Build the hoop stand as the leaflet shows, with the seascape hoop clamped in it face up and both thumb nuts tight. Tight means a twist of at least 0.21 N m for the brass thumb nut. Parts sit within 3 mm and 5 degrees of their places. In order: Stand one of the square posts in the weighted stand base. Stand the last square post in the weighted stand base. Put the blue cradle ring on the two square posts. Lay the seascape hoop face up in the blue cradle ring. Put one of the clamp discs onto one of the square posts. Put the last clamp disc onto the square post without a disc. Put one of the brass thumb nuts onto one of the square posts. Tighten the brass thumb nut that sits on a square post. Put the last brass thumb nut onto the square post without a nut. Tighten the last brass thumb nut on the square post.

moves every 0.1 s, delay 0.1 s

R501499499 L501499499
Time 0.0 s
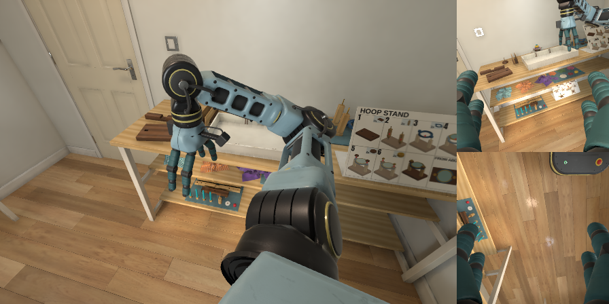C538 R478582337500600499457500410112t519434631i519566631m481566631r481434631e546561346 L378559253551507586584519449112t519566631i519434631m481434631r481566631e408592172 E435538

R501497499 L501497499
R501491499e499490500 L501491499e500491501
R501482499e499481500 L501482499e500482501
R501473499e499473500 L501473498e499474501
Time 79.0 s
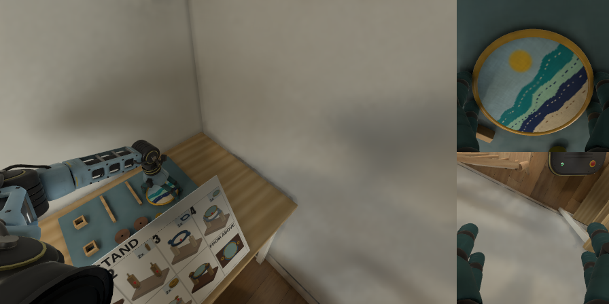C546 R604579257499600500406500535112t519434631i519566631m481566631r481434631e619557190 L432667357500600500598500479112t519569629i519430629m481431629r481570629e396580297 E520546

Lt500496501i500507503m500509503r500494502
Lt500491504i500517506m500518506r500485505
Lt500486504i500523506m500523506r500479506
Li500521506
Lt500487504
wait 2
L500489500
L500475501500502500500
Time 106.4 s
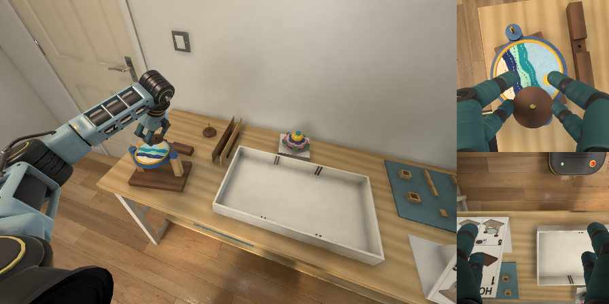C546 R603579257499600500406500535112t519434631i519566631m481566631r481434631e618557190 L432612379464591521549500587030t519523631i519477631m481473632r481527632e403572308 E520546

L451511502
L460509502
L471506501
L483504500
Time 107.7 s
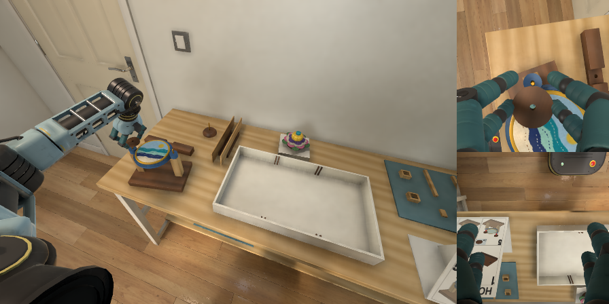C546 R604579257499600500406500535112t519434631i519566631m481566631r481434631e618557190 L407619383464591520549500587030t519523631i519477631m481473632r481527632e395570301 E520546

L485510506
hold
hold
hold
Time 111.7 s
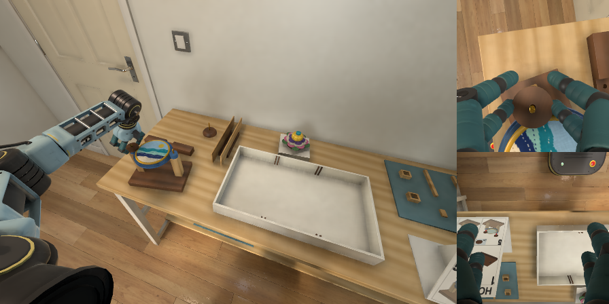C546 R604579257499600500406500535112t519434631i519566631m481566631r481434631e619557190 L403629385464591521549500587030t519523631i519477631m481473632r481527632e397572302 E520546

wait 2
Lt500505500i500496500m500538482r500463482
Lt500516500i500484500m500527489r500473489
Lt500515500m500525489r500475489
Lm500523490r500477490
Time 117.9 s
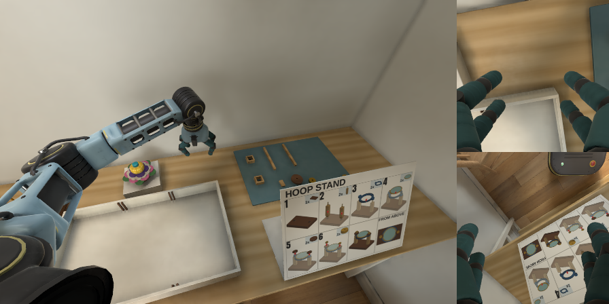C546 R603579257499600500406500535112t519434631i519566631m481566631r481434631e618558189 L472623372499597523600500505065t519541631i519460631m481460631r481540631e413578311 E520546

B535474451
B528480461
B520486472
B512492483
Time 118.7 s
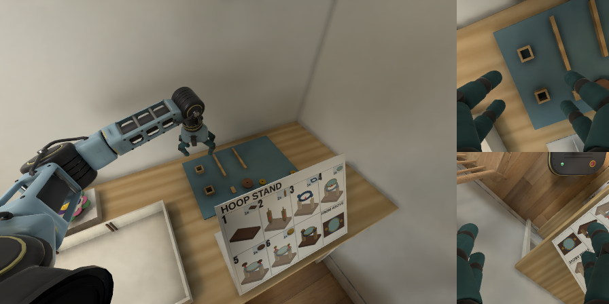C546 R603578257499600500406500535112t519434631i519566631m481566631r481434631e618558190 L472623372499597523600500505065t519541631i519460631m481460631r481540631e413578311 E520546

hold
hold
hold
hold
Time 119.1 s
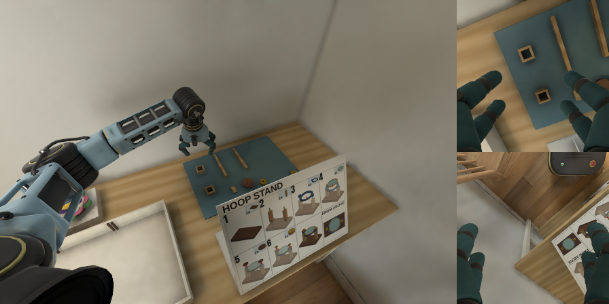C546 R603579257499600500406500535112t519434631i519566631m481566631r481434631e618557190 L472623373499597523600500505065t519541631i519460631m481460631r481540631e413578312 E520546

L507505496502506499500
L518511495504513499500
L533520492507523498500
L544526489509530498500
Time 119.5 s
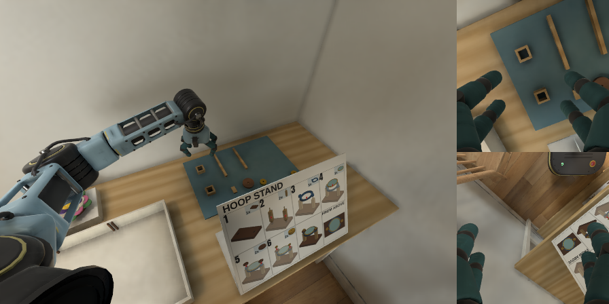C546 R604579257499600500406500535112t519434631i519566631m481566631r481434631e619557190 L474624372501597525600499499065t519541631i519460631m481460631r481540631e414578312 E520546

L552531486509536497500
L556534486509538497500
L558535486508540497500
L557534486507540497500
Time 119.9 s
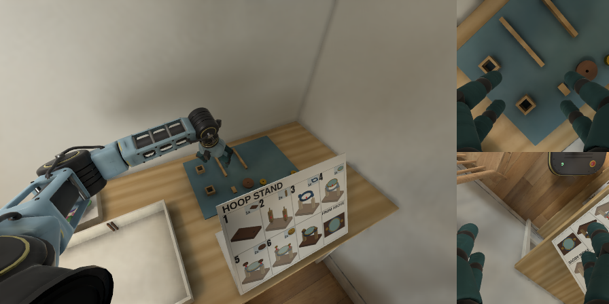C546 R603579257499600500406500535112t519434631i519566631m481566631r481434631e618557190 L490634369513594531593499463065t519541631i519460631m481460631r481540631e417583311 E520546

L554532487505537497500
L548529488504534497500
L539523490503527497500
L528517493502520497500
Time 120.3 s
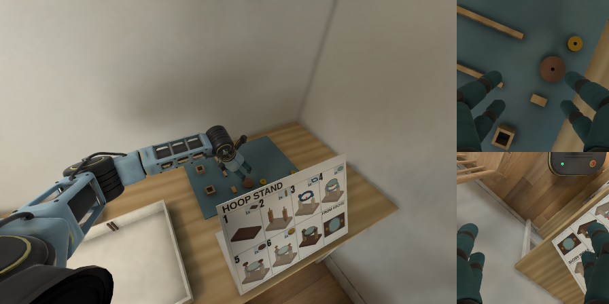C546 R603579257499600500406500535112t519434631i519566631m481566631r481434631e618557190 L508645365528592527570500428065t519541631i519460631m481460631r481540631e426587312 E520546

L516510495501512498500
hold
hold
hold
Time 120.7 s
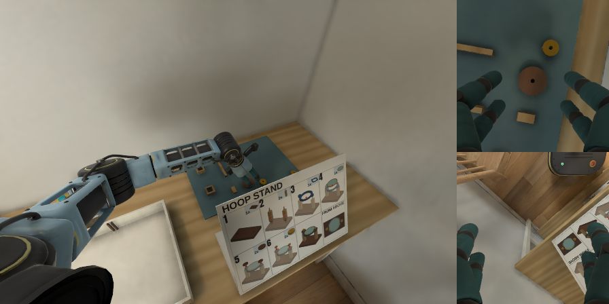C546 R603579257499600500406500535112t519434631i519566631m481566631r481434631e618557190 L516649363535591523556500417065t519541631i519460631m481460631r481540631e431589312 E520546

L499499500
hold
L501504501
L505514503
L508524506
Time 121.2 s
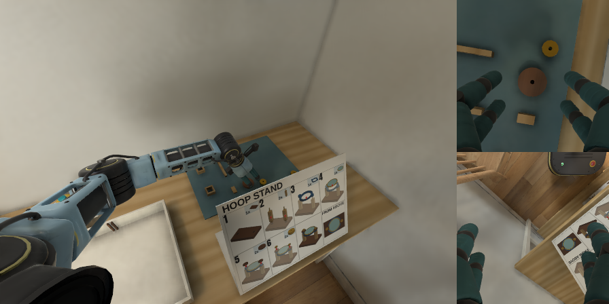C546 R603579257499600500406500535112t519434631i519566631m481566631r481434631e618557190 L516650363535591523555500417065t519541631i519460631m481460631r481540631e431589312 E520546

L511530507
L511530507
L510526506
L507519504
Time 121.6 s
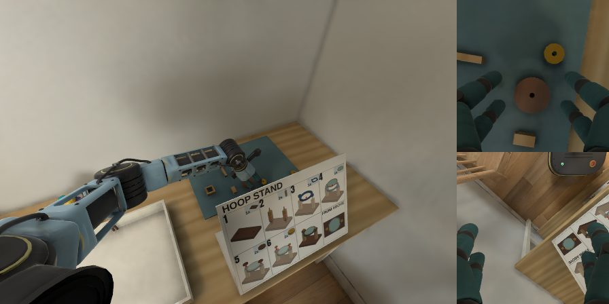C546 R603579257499600500406500535112t519434631i519566631m481566631r481434631e618557190 L520659365535591522555499417065t519541631i519460631m481460631r481540631e437592312 E520546

hold
hold
L499501500
hold
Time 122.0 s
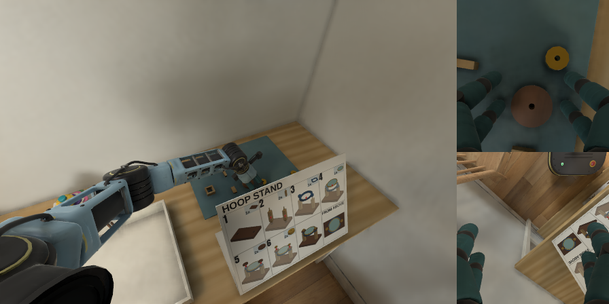C546 R603579257499600500406500535112t519434631i519566631m481566631r481434631e618557190 L522663366535591523555500417065t519541631i519460631m481460631r481540631e441593311 E520546

hold
L500499500
L500499501
hold
hold
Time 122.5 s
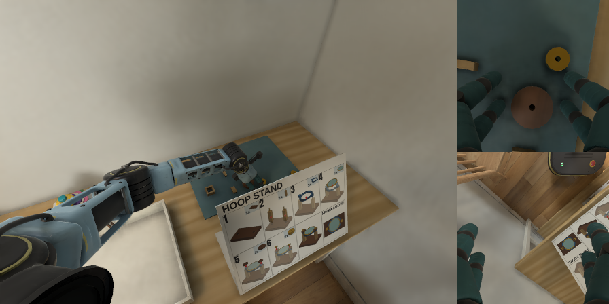C546 R603579257499600500406500535112t519434631i519566631m481566631r481434631e618557190 L522663366535591523555500417065t519541631i519460631m481460631r481540631e442593311 E520546

hold
Lt500494500i500506500m500506500r500494500
Lt500488500i500512500m500512500r500488500
Lt500488500i500512500m500512500r500488500
Lt500488500i500512500m500512500r500488500
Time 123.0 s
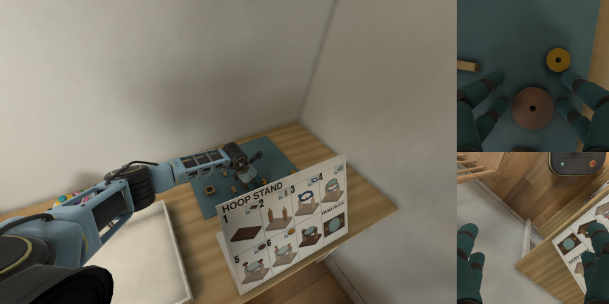C546 R603579257499600500406500535112t519434631i519566631m481566631r481434631e618557190 L522663367535591523555500417059t519537631i519462631m481462631r481538631e442593311 E520546

Lt500497499i500505499m500505499r500495499
Lt500494498i500510497m500511497r500489497
Lt500490497i500517495m500520494r500480494
Lt500488496i500520493m500525492r500476492
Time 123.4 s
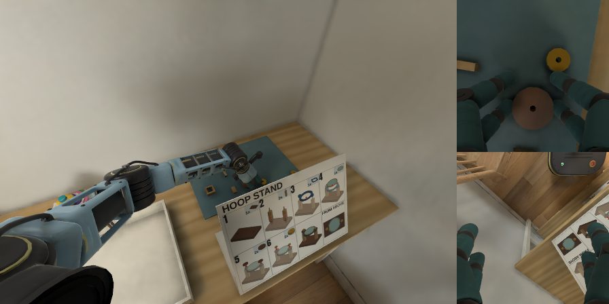C546 R603579257499600500406500535112t519434631i519566631m481566631r481434631e618557190 L522663367535591523555500417035t519526631i519474631m481471631r481529631e442593311 E520546

Li500514495
Li500506498
Lt500501501i500499501m500521494r500479494
Lt500510505i500484507m500506501r500494501
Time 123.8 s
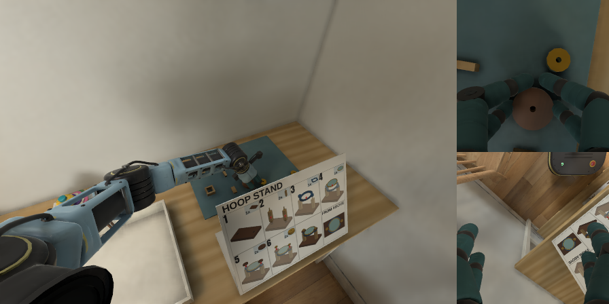C546 R603579257499600500406500535112t519434631i519566631m481566631r481434631e618557190 L522663367535591523555500417004t519513626i519493624m481472631r481528630e442593311 E520546

Lm500507500
Lm500508500r500492500
Lm500510499r500490499
Lm500511499r500489499
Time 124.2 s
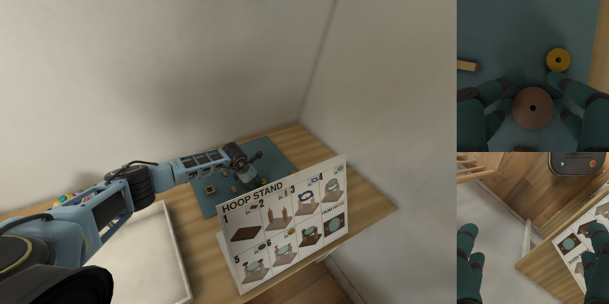C546 R603579257499600500406500535112t519434631i519566631m481566631r481434631e618557190 L522663367535591523555500417027t519523631i519479631m481471632r481529632e442593311 E520546

Lm500512498r500488498
L498493499m500513498r500487498
L497481500500499500500m500514497r500486497
L488469501499492500500m500515497
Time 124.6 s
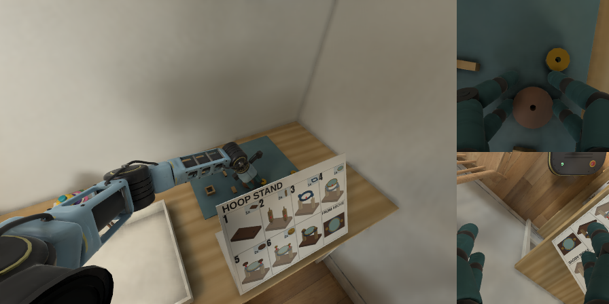C546 R603579257499600500406500535112t519434631i519566631m481566631r481434631e618557190 L522662367535591523555500417029t519523631i519478631m481472633r481528633e442593311 E520546

L471462502497480502500m500516496r500485496
L454462503496468503500r500484496
L443465505496460503500m500517495r500483495
L437468506497456503500m500518495r500482495
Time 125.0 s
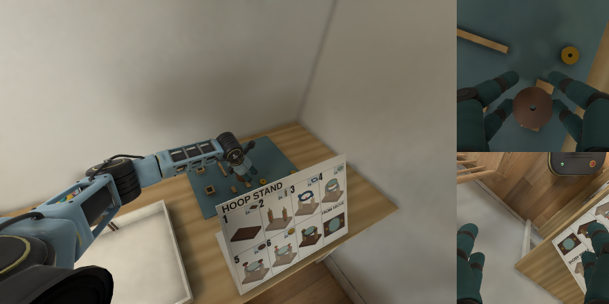C546 R603579257499600500406499535112t519434631i519566631m481566631r481434631e618557190 L512651368527592528573499432029t519523631i519478631m481472633r481528632e434590313 E520546

L436470506498454502500m500519494r500481494e468493495
L435470506499453502500m500520494
L435470506499453501500m500521493r500480494
L434470507498453501500r500479494
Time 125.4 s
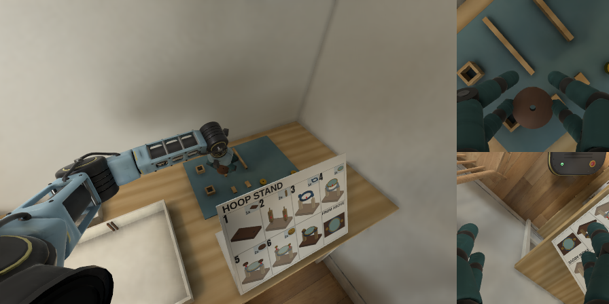C546 R603579257499600500406499535112t519434631i519566631m481566631r481434631e618557190 L494642370512593535595499470030t519523631i519478631m481472632r481528632e422587311 E520546

L434470507498453501500m500522493r500478493
L434470507498452501500m500523492r500477492
L434470507499452501500m500524492
L434470507500453502500r500476492
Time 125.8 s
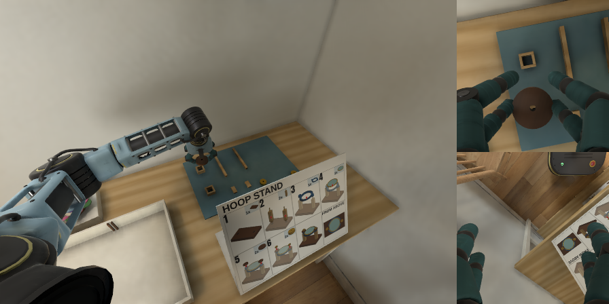C546 R604579257499600500406500535112t519434631i519566631m481566631r481434631e618557190 L470631373491594534596499528030t519523631i519478631m481472632r481527632e414583310 E520546

L434470506501453503500m500525491r500475492
L436471506502454504500m500526491r500474491
L437471506503455504500m500527490
L445475506503460505500r500473491
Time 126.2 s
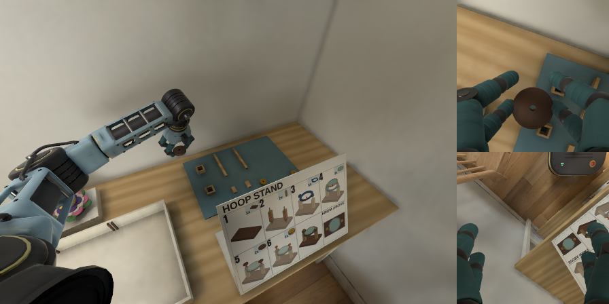C546 R604579257499600500406500535112t519434631i519566631m481566631r481434631e618557190 L449621376473593525569500572030t519523631i519478631m481472632r481527632e409579309 E520546

L455480504503467504500m500528490r500472490e498488504
L470486503502478504500m500529489e499488504
L483492501r500471489e500492503
L492496500500495502500m500530489r500470489
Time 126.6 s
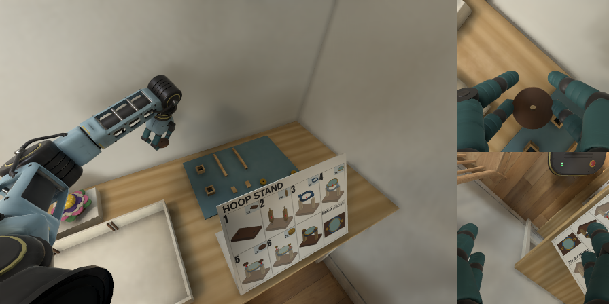C546 R604578257499600500406500535112t519434631i519566631m481566631r481434631e619557190 L435615377462591517540500592030t519523631i519478631m481473632r481527632e408575309 E520546

Lm500531488r500469488
L499499499500499500500
Lm500532487r500468487
Lm500533487r500467487
Lm500534486r500467486 B495502506
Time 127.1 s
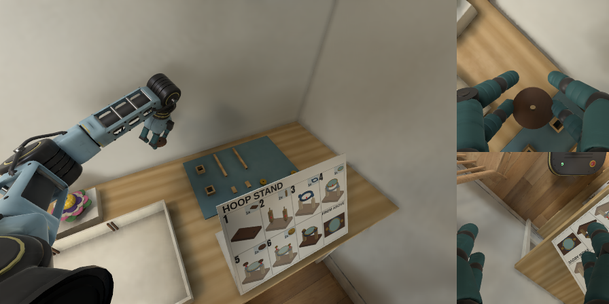C546 R604579257499600500406500535112t519434631i519566631m481566631r481434631e618557190 L434615378461591516537500593030t519523631i519478631m481473632r481527632e408574310 E520546

Lr500466486 B485504516
Lm500535485 B474507528
Lr500465485 B465509539
Lm500536484r500464485 B456511549
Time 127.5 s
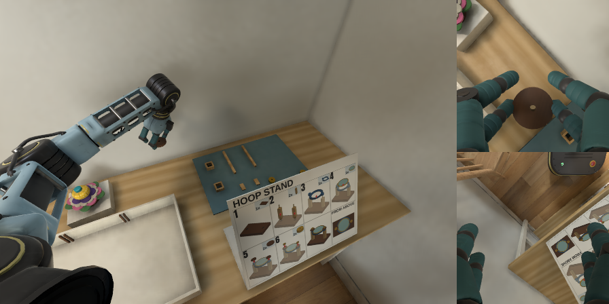C546 R603579256499600499406499535112t519434631i519566631m481566631r481434631e617558188 L433615377460591515537501593030t519523631i519478631m481473632r481527632e406574308 E520546

Lm500537484r500464484 B448513557
Lm500537483r500463484 B441514564
Lm500538483r500462483 B437515569
Lm500539482 B434515573
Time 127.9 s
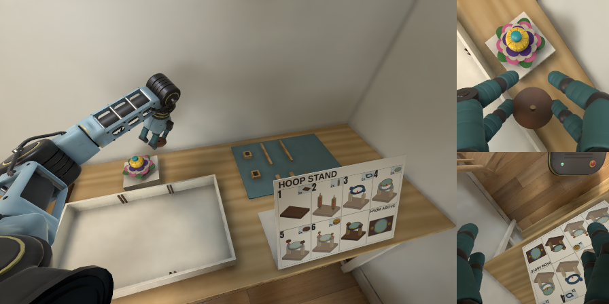C546 R603579256499600499406500535112t519434631i519566631m481566631r481434631e620558188 L434615377461591515537500593030t519523631i519478631m481473632r481527632e412574314 E520546

Lr500461482 B433515574
B433515573
Lm500540481r500460481 B436515570
B440514565
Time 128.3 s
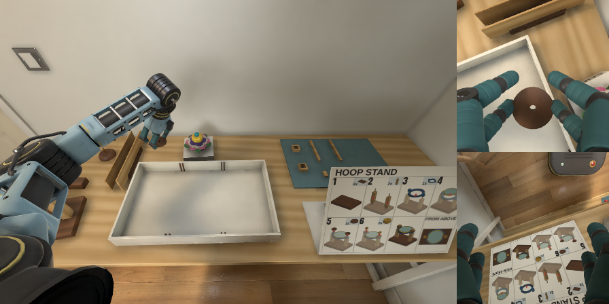C546 R604578257500600500406500535112t519434631i519566631m481566631r481434631e621557189 L434615377461591516537500593030t519523631i519478631m481473632r481527632e413574314 E520546

Lm500541481r500459481 B447513558
B454511550
B463510541
B473507531
